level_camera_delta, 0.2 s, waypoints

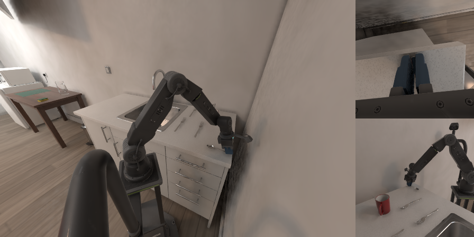R 286 483 483, 28 95 -13, -42 0 -91, 8. Camera 502, 0 50 87, 100 0 0

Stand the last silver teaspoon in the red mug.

R501481509497497497492
